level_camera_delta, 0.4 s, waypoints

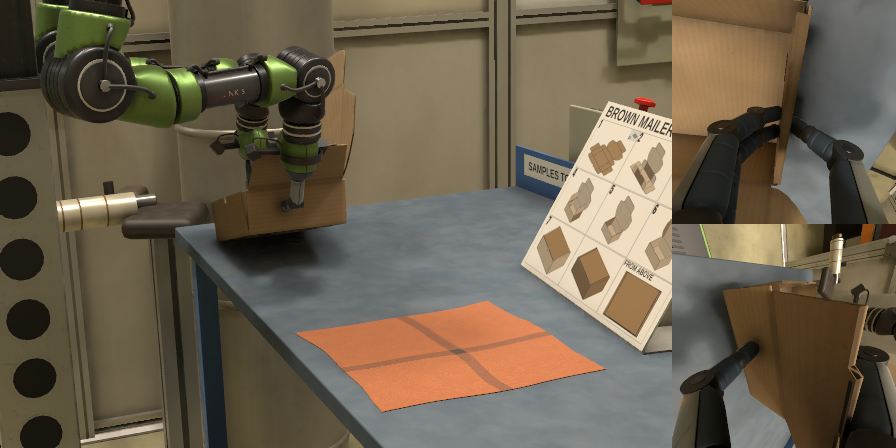R -106 390 1812, -29 62 73, -23 -79 57, 53, tips 0 -37 145, 12 35 146, -12 32 147. L -158 476 2047, 10 96 -25, -36 27 89, 4, tips 0 12 144, 12 -9 144, -12 -10 145. Base. Camera 536, -1 25 97, 100 4 0

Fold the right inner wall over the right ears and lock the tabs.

R508502481501500500488t500505500i500495500m500497500 L501503496500500500496t500482491i500507498m500509497 B500500500
